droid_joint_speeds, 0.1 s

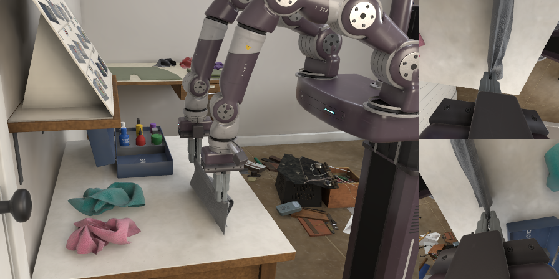R joints -8 55 7 100 1 18 -82, 463 -129 99, 0 0 -100, 100 0 0, 9. L joints -11 51 13 100 0 17 -79, 446 115 100, -1 0 -100, -100 -1 1, 4. Torso joints 792. Base. Camera 694 976 574, -23 -91 -35, -97 23 3

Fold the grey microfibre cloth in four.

[0.02, 0.36, -0.05, -0.41, 0.00, 0.10, -0.02, 0.95, 0.01, 0.38, -0.07, -0.42, 0.00, 0.11, -0.01, 0.94, 0.000, 0.000, 0.000, 0.00]
